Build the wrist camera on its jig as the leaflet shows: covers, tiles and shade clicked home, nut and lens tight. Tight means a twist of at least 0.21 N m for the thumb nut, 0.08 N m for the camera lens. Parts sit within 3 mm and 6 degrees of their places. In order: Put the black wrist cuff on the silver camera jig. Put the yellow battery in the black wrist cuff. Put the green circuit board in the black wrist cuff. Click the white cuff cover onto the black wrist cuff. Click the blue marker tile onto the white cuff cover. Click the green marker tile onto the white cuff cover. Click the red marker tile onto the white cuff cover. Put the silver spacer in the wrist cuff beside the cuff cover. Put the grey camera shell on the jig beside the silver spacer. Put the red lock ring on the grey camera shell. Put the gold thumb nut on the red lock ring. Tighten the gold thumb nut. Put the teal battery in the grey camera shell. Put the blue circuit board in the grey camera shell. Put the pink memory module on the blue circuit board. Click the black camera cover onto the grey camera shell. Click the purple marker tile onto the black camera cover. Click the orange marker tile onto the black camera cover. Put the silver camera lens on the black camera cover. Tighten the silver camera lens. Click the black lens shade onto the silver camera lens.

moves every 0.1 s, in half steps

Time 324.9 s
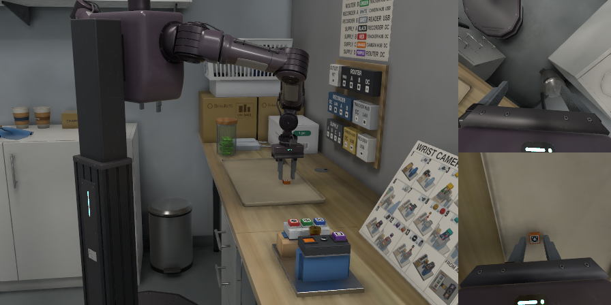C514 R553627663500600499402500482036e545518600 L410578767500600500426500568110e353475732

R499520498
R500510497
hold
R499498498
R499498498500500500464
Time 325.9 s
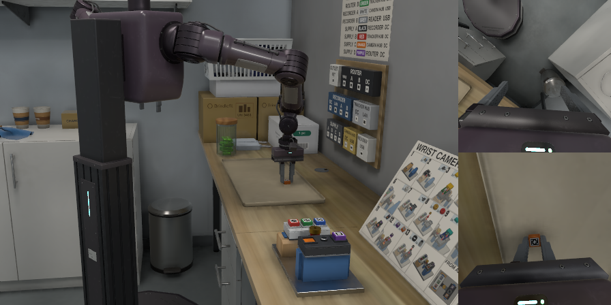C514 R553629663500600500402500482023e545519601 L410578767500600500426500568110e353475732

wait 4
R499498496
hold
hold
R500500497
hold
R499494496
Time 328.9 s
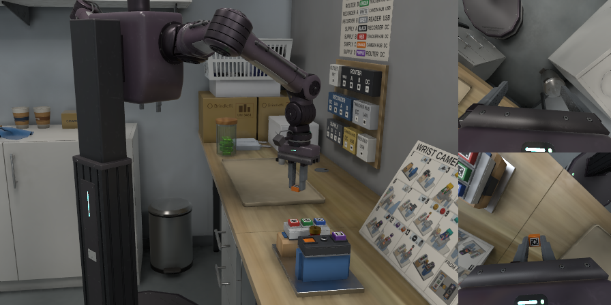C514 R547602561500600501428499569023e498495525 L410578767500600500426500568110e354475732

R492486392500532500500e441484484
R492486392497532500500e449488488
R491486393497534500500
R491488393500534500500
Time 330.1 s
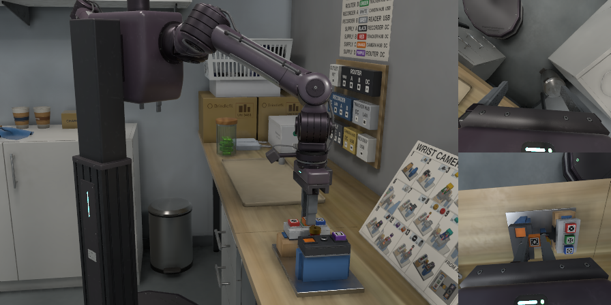C514 R543599491500600500486500599023e485493522 L410578767500600500426500568110e354475732

R494518438499504498500
R496518464
R495510484
R496502495
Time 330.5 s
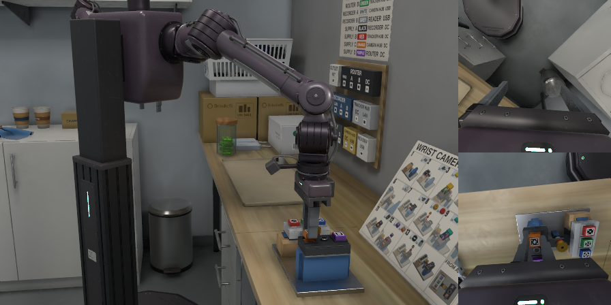C514 R543602484500600500487500599023e489496522 L410578767500600500426500568110e354475732

hold
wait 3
R496500501
hold
hold
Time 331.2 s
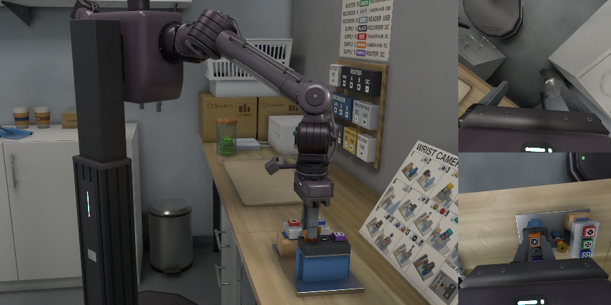C514 R542603484500600500487500599023e488496522 L410578767500600500426500568110e354475732

hold
R498500501
R500502503
R500504503501500502500
R498504501
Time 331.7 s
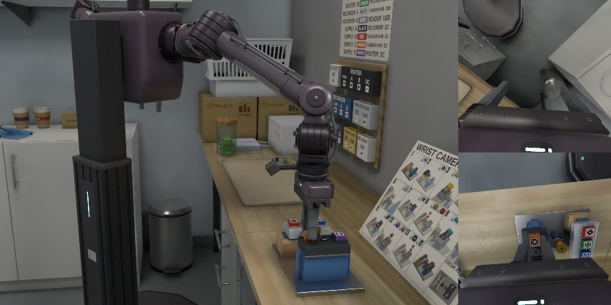C514 R543603485499600500487500599023e489497522 L410578767500600500426500568110e354475732

R497504500
R497504500
R497504500
R497506500
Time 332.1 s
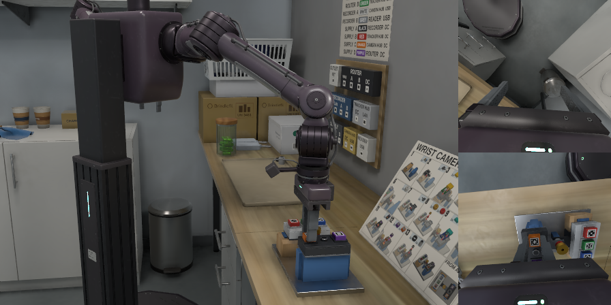C514 R542605485499600500487500599023e490497522 L410578767500600500426500568110e354475732

R498506501
R498504501
R497506500
R497508500
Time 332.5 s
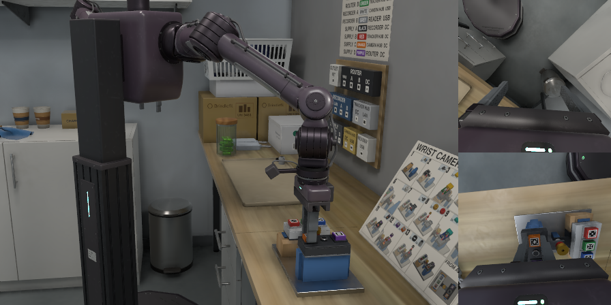C514 R542605485500600500487500599023e490498522 L410578767500600500426500568110e354475732

hold
hold
R497504500
R497500500
R497498500
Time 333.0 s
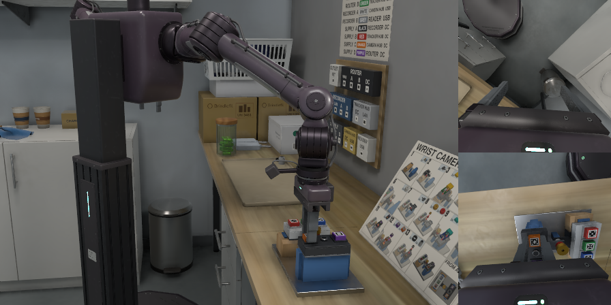C514 R542605485500600500487500599023e490498522 L410578767500600500426500568110e354475732

R497494500
hold
hold
hold
R497498500
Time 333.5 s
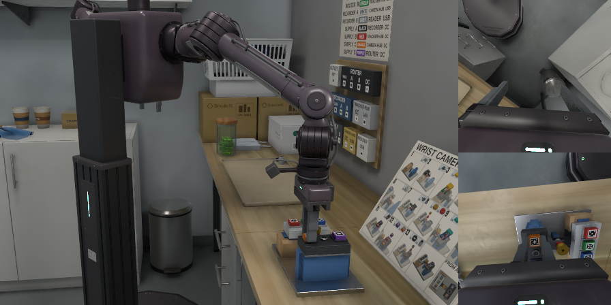C514 R542605485499600500487500599023e490497522 L410578767500600500426500568110e354475732

R498500501502500499515
R498500501502500499508
hold
hold
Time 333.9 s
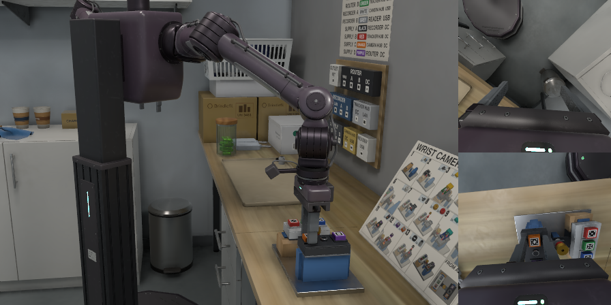C514 R542605485500600500487500599031e490498522 L410578767500600500426500568110e354475732

R499496498
R499484498
R497470502499500498508
R496462515
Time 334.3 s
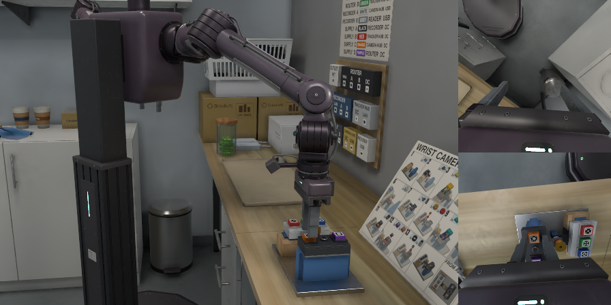C514 R543601485500600500487500599031e488496522 L411578767500600500426500568110e354475732

R501462532500500500500
R502474560
R506488585500496500500
R508500598500492500500
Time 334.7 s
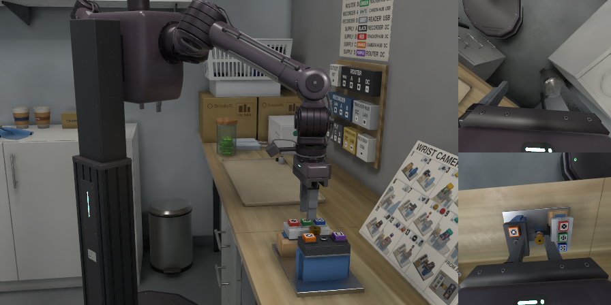C514 R544596500500600500485500599039e483491522 L410578767500600500426500568110e354475732

R507506601502488499500e486504498
R509508603502484499500e493512498
R507508601500482500500
R507508601501480502500
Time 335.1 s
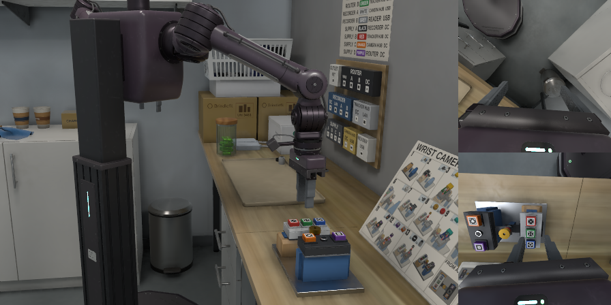C514 R546598523500600500473500596039e481492521 L410578767500600500426500568110e354475732

R509508603501478502500
R509508603502478499500
R506508602502478499500
R506508602500478500500e543516508
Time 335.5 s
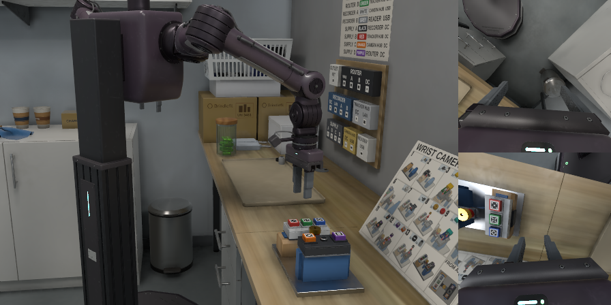C514 R548600546500600500457500590039e487493522 L410578767500600500426500568110e354475732

R507508601500478500500e550516511
R509508603502478499500e556518516
R509508603500478500500e560516518
R507508601500478500500e569518526
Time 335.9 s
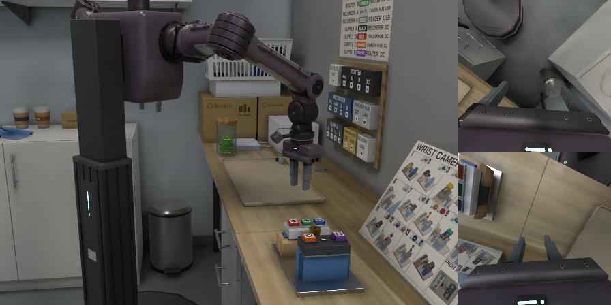C514 R550602569500600500443500582039e499497525 L410578767500600500426500568110e354475732

R507508601501478502500e574516533
R507508601503478500500
R507508601502478499500
R507508601500478500500
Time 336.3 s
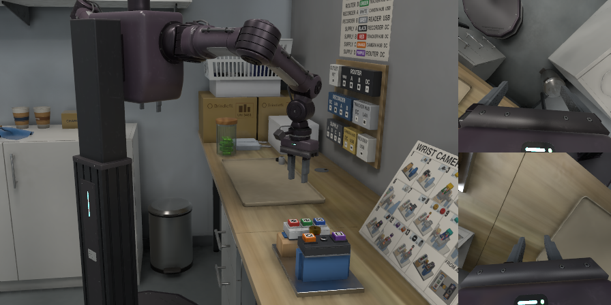C514 R552605591500600500430500571039e515500534 L410578767500600500426500568110e354475732

R509506603500478500500
R507506601500478500500
R507508601502478499500
R507508601502478499500
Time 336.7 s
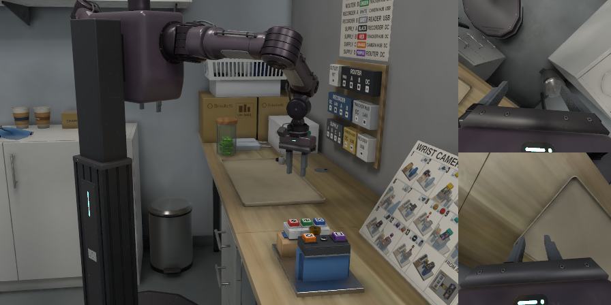C514 R554606611500600500420500560039e531504549 L410578767500600500426500568110e354475732

R507508601500478500500
R507506601500478500500
R507506601502478499500e544510597
R507508601502478499500
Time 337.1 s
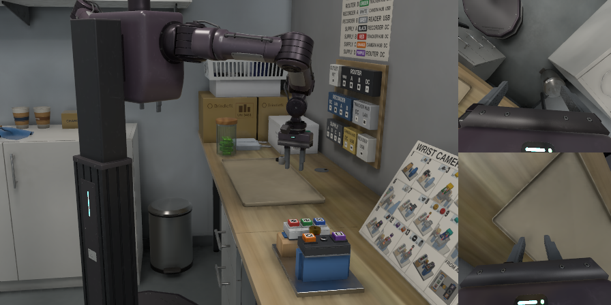C514 R556609637500600500410500543039e542507568 L410578767500600500426500568110e353475732

R510506602500478500500
R509508600500478500500
R507508601502478499500
R506508600502478499500
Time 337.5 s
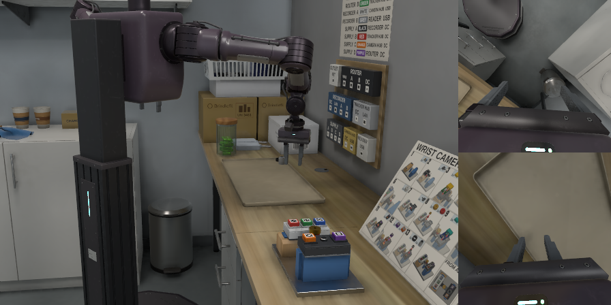C514 R558611659500600500404499528039e547510590 L410578767500600500426500568110e353475732

R509506600502478499500e498506608
R509506600500482500500
R509506600500486500500
R507506597502488499500
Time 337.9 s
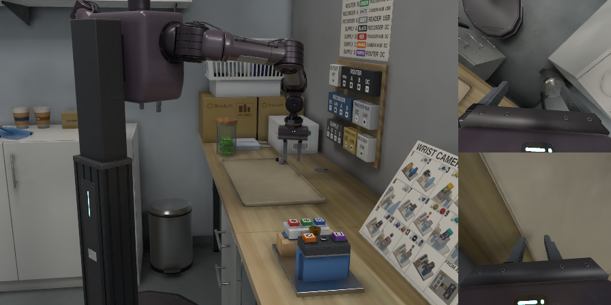C514 R560613682499600500401499515039e544512614 L410578767500600500426500568110e353475732

R506506590502492499500
R506504570
R504504549500498497500
R502502523
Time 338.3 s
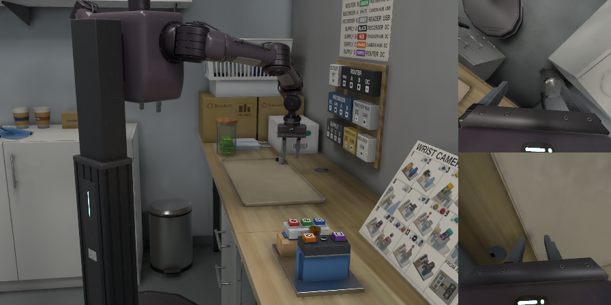C514 R561614697500600500401500512039e536515632 L410578768500600500426500568110e353475732

hold
hold
hold
R500498497
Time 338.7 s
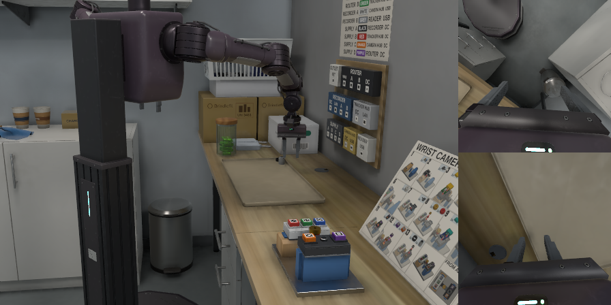C514 R561614697500600500401500512039e536515633 L410578767500600500426500568110e353475732

hold
B502503500
B509512500
B519524500
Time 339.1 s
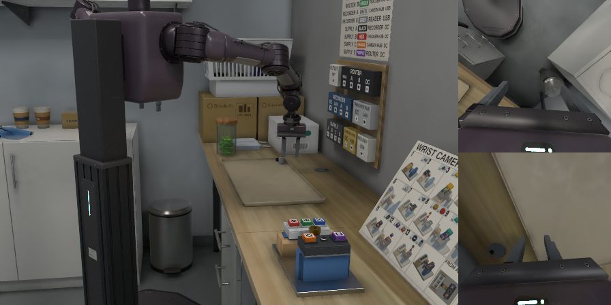C514 R561614699500600501401500512039e535515636 L410577770500600500426500568110e353475734

B527535500
B532541500
B533542500
B530539500
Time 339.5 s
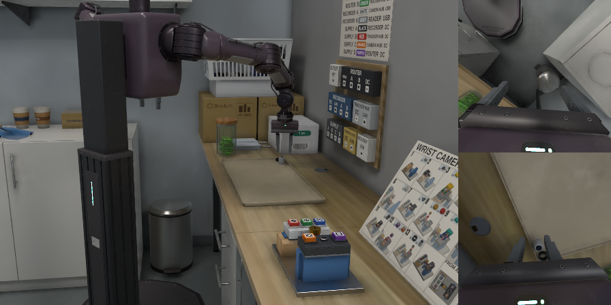C514 R556614724500600500401500512039e531515657 L406579795500600499426501568110e350475755

B523530500
B514518500
B505506500
hold
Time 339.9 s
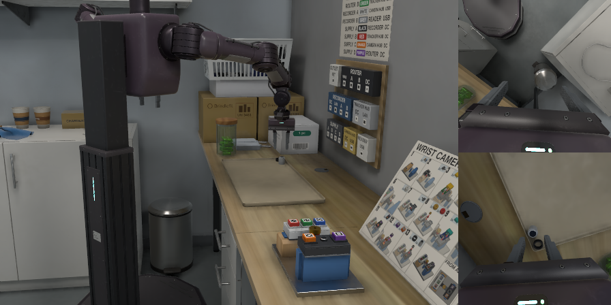C514 R555614731500600500401500512039e530515667 L404578802500600500426500568110e347475766

hold
hold
hold
hold
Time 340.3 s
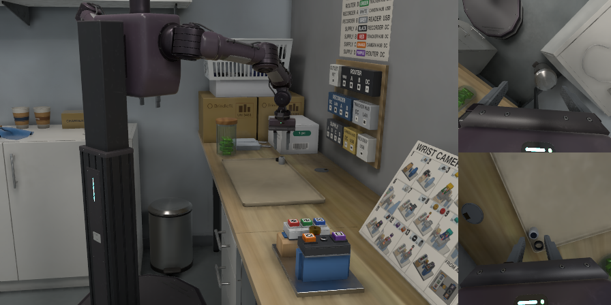C514 R555614731500600500401500512039e530515667 L404578802500600500426500568110e347475766

hold
hold
hold
hold
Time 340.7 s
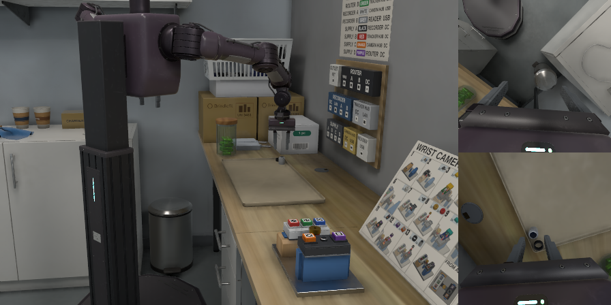C514 R555614731500600500401500512039e530515667 L404578801500600500426500568110e347475766

R503516500
R504534502
R503544500
R503542498
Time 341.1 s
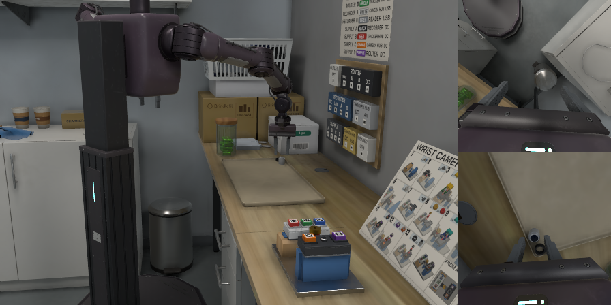C514 R556622732500600500401500512039e527519671 L404578802500600500426500568110e347475766

R500532497
R499520496
R499508496
hold
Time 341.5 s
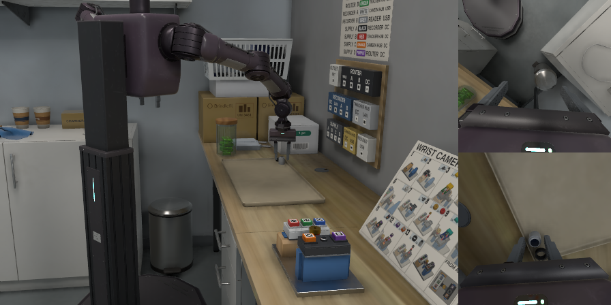C514 R556626732500600500401500512039e524522673 L404578802500600500426500568110e347475766

R499498496
R499498496500500500481
hold
hold
R496498495
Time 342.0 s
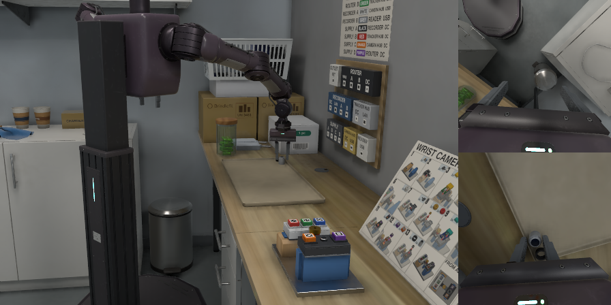C514 R557626732500600500401500512026e523522674 L404578802500600500426500568110e347475766

hold
hold
R499498496500500500492
hold
